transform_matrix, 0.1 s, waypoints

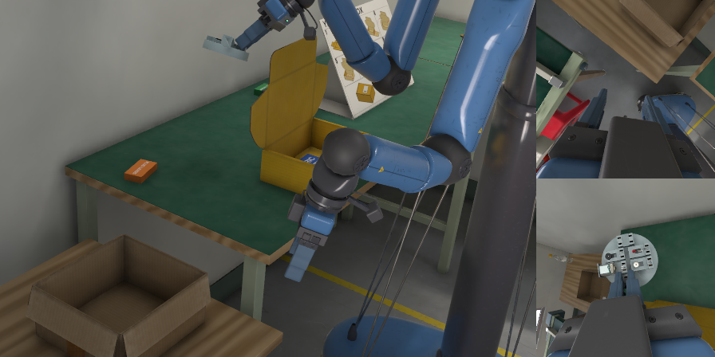R 514 -157 330, 72 -1 -69, -36 -86 -36, 9. L 461 454 142, 25 -7 -97, -24 -97 1, 64. Base. Camera 687 1548 870, -13 -88 -46, -99 11 8
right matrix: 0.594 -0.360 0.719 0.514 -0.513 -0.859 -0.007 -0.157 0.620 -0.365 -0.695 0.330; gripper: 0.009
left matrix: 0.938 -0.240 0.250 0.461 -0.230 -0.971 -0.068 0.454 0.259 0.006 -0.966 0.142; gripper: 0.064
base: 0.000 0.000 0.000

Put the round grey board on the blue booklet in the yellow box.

right matrix: 0.661 -0.016 0.750 0.502 -0.162 -0.979 0.121 -0.074 0.733 -0.202 -0.650 0.330; gripper: 0.006
left matrix: 0.939 -0.237 0.248 0.461 -0.227 -0.971 -0.067 0.454 0.257 0.007 -0.966 0.142
base: 0.000 0.000 0.001
